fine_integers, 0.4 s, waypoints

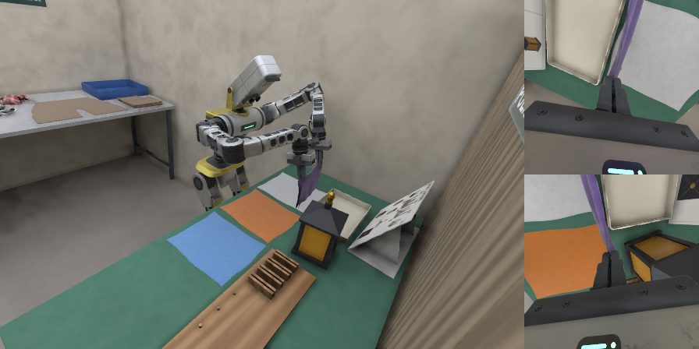R 491 -70 1035, 26 3 -96, 96 9 27, 2. L 471 138 1036, 27 3 -96, -96 -9 -27, 3. Base. Camera 897 -985 1596, -48 72 -50, 78 61 13
49100,-6979,103516,19800,21841,2968,223,47098,13810,103639,-21682,19651,-2713,262,0,0,0

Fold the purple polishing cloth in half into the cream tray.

51365,-2500,103264,19754,19941,4416,0,51168,18324,103345,-19923,19660,-4240,440,-19,0,-1
